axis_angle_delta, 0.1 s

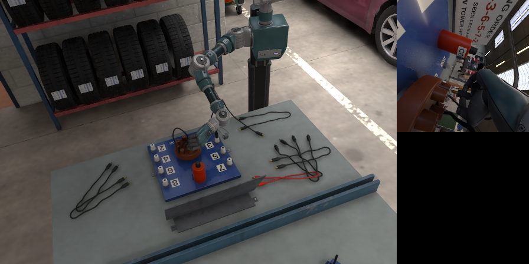R 693 -488 109, -7 -94 -34, 99 -10 8, 3, tips 16 34 106, 18 58 108, 6 45 63, -10 43 56, -22 42 50. Base. Camera 1876 -368 1283, -73 -3 -68, 4 100 -9

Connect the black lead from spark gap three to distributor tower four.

position: 0.0 0.1 -0.5; rotation: 0.78 -0.62 -0.01 0.8; gripper: 0.0; thumb: 0.2 1.4 -0.9; index: 0.4 -1.8 -1.1; middle: 0.0 0.0 0.0; ring: 0.0 0.0 0.0; little: 0.1 -0.1 0.1
